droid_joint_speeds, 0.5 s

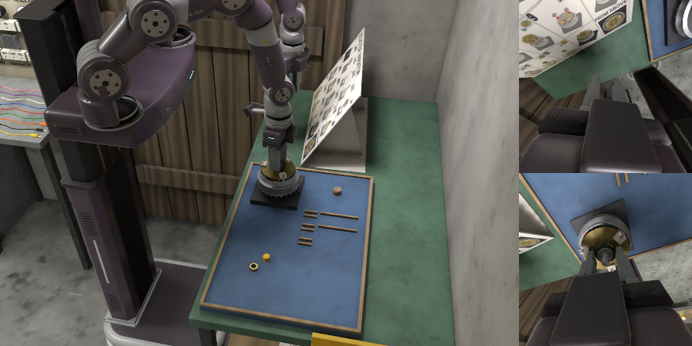R joints -29 47 20 97 0 16 39, 397 -1 982, 0 0 -100, -17 -98 0, 37. L joints 10 26 29 108 0 18 -45, 387 248 1053, -1 0 -100, -57 -82 1, 22. Torso joints 896. Base. Camera 601 -1057 1849, -18 74 -65, 98 22 -2

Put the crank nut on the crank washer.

[0.03, -0.18, -0.02, 0.12, 0.01, 0.06, -0.12, 0.61, 0.00, 0.00, 0.00, 0.00, 0.00, 0.00, 0.00, 0.77, 0.000, 0.000, 0.000, 0.000]
